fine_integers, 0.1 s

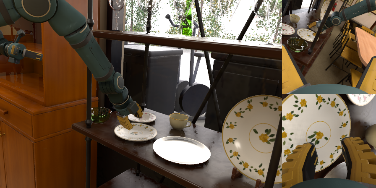R 725 -288 66, 58 6 -81, 80 9 59, 38. L 481 137 267, 40 -91 -7, -87 -40 29, 87. Camera 168 -971 412, 63 73 -26, 77 -64 7
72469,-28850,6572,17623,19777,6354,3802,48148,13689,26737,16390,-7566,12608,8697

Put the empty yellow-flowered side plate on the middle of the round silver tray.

72561,-28889,6172,17640,19755,6376,3656,48138,13651,26736,16391,-7568,12605,8702
